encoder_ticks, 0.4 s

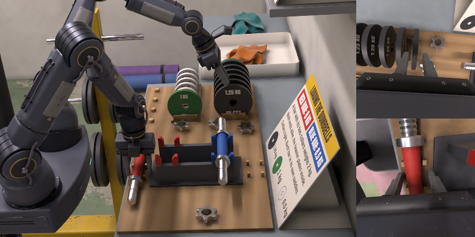R joints -33 45 4 116 -34 36 -23, 336 7 866, 0 0 -100, 100 0 0, 54. L joints 8 29 -1 85 -22 39 0, 604 328 1007, 44 0 -90, 0 -100 0, 29. Torso joints 518. Base. Camera 607 -1432 1853, -8 87 -49, 100 6 -7
1674,2562,2093,3370,1661,2453,1782,54,2142,2381,2036,3011,1800,2487,2051,29,518,0,0,2048

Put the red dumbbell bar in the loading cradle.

1674,2563,2094,3370,1662,2454,1781,0,2142,2381,2036,3010,1800,2487,2051,29,518,0,0,2048
